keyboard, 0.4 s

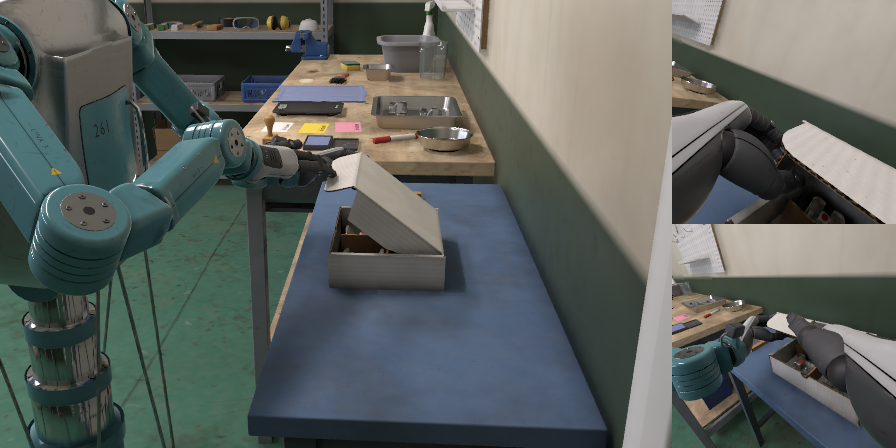R -116 364 1192, -22 66 72, 94 -6 34, 30, tips 55 104 74, 27 144 97, 4 154 98. L 61 405 1339, 85 34 -41, -50 23 -83, 22, tips 16 -29 124, 21 -68 125, 5 -65 125. Base. Camera 1400, 0 34 94, 100 1 0

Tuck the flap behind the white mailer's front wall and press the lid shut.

R> middle 0 0 1 L> a2 f1 z4 index 0 1 1
